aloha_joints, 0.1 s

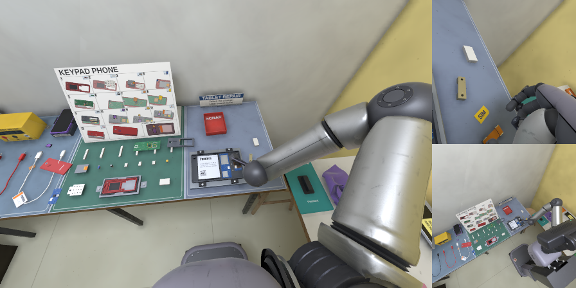R joints 122 37 23 135 48 74 -13, 391 -205 853, 14 4 -99, 52 -85 4, 28, tips 13 11 91, 13 67 92, 5 38 60, -8 34 54. Torso joints 779. Base. Camera 122 -10 1441, 57 -6 -82, -11 -99 0
[2.122, 0.640, 0.396, 2.364, 0.838, 1.296, -0.235, 0.35, 0.013, 0.011, 0.091, 0.013, 0.067, 0.092, 0.005, 0.038, 0.060, -0.008, 0.034, 0.054, 0.779, 0.000, 0.000, 0.000]

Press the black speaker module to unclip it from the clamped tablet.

[2.145, 0.534, 0.377, 2.387, 0.638, 1.280, -0.332, 0.35, 0.013, 0.011, 0.091, 0.013, 0.068, 0.091, 0.005, 0.037, 0.062, -0.008, 0.034, 0.055, 0.780, 0.000, 0.000, 0.000]
